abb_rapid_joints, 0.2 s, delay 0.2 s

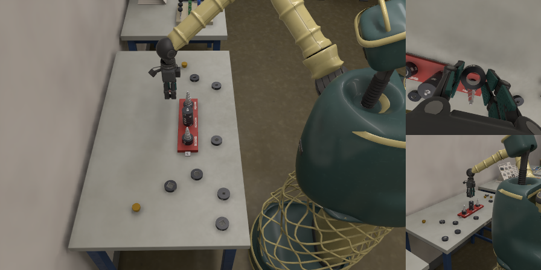R joints 139 38 26 104 -56 -58 29, 739 -320 128, 0 0 -100, 10 -100 0, 48. Torso joints 612. Base. Camera 509 769 1153, 5 -64 -77, -100 -8 1
MoveAbsJ [138.6,38.0,25.9,103.5,-55.9,-58.4,28.7], vmax, fine, tool0;
g_MoveTo 47.9;
Set_torso [612.3];
Set_base [0.0,0.0,0.0];

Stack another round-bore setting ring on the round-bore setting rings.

MoveAbsJ [141.4,32.8,29.0,111.0,-53.7,-56.4,37.9], vmax, fine, tool0;
g_MoveTo 38.1;
Set_base [-0.1,0.0,0.0];
